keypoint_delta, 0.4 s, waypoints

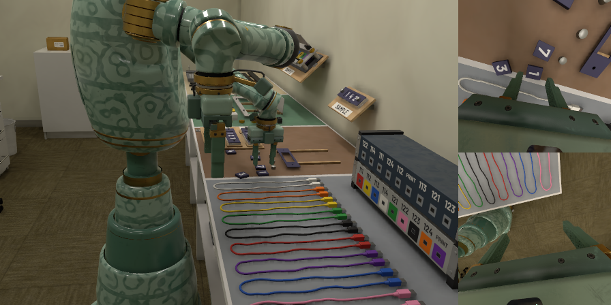R -21 268 702, 0 100 0, 15 0 -99, 110. L 131 509 1311, 0 100 0, 98 0 22, 47. Base. Camera 557, 1 34 94, 100 -3 0

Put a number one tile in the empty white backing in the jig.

R500500500 L499532499501500502501501502 B500500500
